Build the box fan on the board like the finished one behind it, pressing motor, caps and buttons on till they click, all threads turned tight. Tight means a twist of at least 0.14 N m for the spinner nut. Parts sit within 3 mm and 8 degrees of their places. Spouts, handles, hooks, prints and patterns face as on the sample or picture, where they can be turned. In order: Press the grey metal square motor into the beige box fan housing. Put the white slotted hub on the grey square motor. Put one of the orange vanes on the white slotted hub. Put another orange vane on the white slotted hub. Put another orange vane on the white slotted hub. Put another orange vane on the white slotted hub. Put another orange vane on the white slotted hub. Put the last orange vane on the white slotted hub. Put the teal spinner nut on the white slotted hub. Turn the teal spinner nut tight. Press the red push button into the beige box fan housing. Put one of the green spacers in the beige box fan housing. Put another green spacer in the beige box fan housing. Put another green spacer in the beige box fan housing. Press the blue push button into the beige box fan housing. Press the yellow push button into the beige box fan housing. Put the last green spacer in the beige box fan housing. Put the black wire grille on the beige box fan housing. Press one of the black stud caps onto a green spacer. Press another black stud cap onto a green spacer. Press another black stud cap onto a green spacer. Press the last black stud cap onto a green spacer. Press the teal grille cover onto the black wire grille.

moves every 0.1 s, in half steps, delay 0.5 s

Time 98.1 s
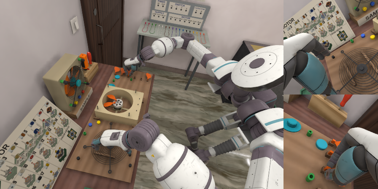C548 R494706491494600501404494527000t521544653i524570656m509554593e613657555 L484669317500600500599500483119t522514652i530370654m506370654e600642246

Rm500500496
Rm500500496
hold
R500498500t501508497m500500496
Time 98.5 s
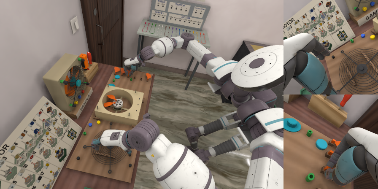C548 R494707491494600501404494527000t522545653i525569655m509553589e613657555 L484670318500600500599500483119t522514652i530370654m506370654e600643246

R500490500
R499478497m500501497
R498466481
R495456462502500501500
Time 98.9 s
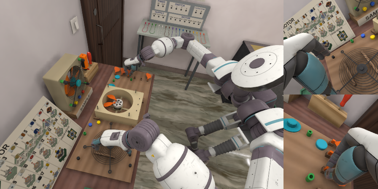C548 R494706491494600501404494527000t522545653i525569656m509554584e613657555 L484669317500600500599500483119t522514652i530370654m506370654e600642246

R489452437m500501498
R484454416e428498466
R481456403503500499500e416496458
R482458402e411496449
